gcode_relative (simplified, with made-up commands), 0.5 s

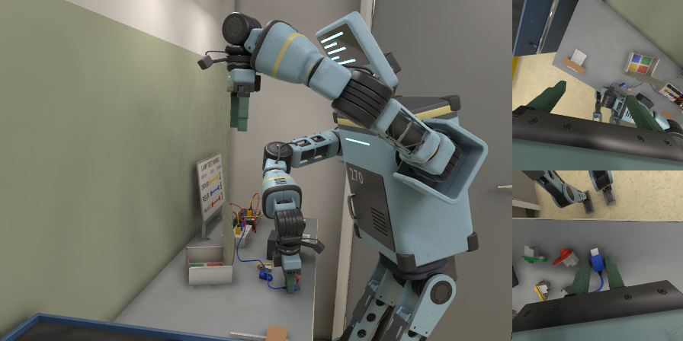R 345 91 18, -13 -20 -97, 8 97 -21, 27. L 538 234 486, 0 0 -100, 0 -100 0, 110. Base. Camera 688 1216 542, -20 -97 -16, -98 19 5

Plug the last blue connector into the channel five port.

T1 G91 G1 X0.0 Y0.0 Z0.0 A0.1 B-0.2 C0.0 S0.0
